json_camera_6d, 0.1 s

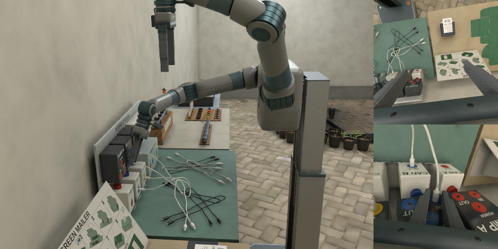R -254 176 1657, -26 96 -7, -12 -10 -99, 25. L -62 -198 1171, 3 95 31, -11 31 -94, 128. Base. Camera 887, -3 -95 -31
{"right": {"position": [-0.254, 0.176, 1.657], "rotation": [0.959, 0.248, -0.138, -0.116, -0.100, -0.988], "gripper": 0.025}, "left": {"position": [-0.062, -0.198, 1.171], "rotation": [0.994, 0.004, -0.109, -0.105, 0.314, -0.944], "gripper": 0.128}, "base": [0.000, 0.000, 0.000]}

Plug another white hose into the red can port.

{"right": {"position": [-0.249, 0.169, 1.660], "rotation": [0.959, 0.246, -0.139, -0.117, -0.100, -0.988], "gripper": 0.025}, "left": {"position": [-0.062, -0.198, 1.171], "rotation": [0.994, 0.003, -0.110, -0.105, 0.315, -0.943], "gripper": 0.128}, "base": [0.000, 0.000, 0.000]}
